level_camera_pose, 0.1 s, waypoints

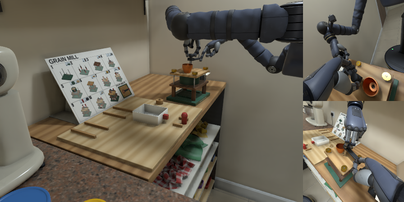R 330 214 1190, -6 94 -34, -99 0 16, 0, tips 32 78 95, 28 110 122, 5 40 64, -10 37 59, -22 37 54. L 202 170 1131, -1 100 -1, -93 -1 -37, 27, tips 15 -26 124, 24 -67 125, 6 -68 125, -10 -44 56, -22 -42 51. Camera 1308, 0 35 94, 100 1 0
R583554547494594466401500516000t500500500i500500500m500500500r500500500l500500500 L551542533499600499407499463027t500500500i500500500m500500500r500500500l500500500

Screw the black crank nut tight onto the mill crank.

R582553547494594466402499517000t501500500i500501500 L551542532499600500421500439027m500501500
